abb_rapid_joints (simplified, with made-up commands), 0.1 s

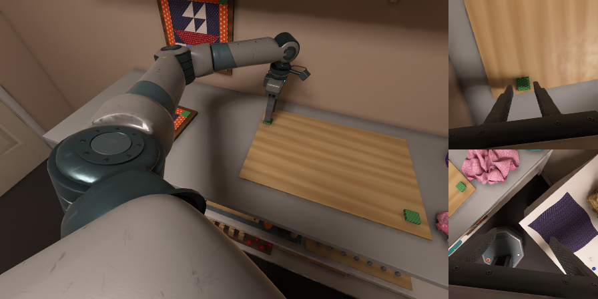R joints 105 68 -80 123 -72 106 -102, 452 -365 274, 0 0 -100, -32 -95 0, 128. L joints 71 56 -69 87 79 -94 -33, 636 446 54, 0 0 -100, -88 -47 0, 49. Torso joints 660. Base. Head 52 50. Camera 102 61 580, 39 51 -77, 79 -61 0
T_ROB_R: MoveAbsJ [105.0,67.7,-80.2,123.3,-71.9,106.1,-102.4], v10, fine, tool0;
T_ROB_R: g_MoveTo 128.0;
T_ROB_L: MoveAbsJ [70.8,56.3,-69.5,87.3,79.0,-93.9,-33.4], v10, fine, tool0;
T_ROB_L: g_MoveTo 49.4;
Set_torso [659.5];
Set_base [0.0,0.0,0.0];
Set_head [52.2,50.0];

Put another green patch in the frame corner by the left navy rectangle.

T_ROB_L: MoveAbsJ [69.4,56.1,-69.7,87.0,78.3,-92.4,-33.6], v60, fine, tool0;
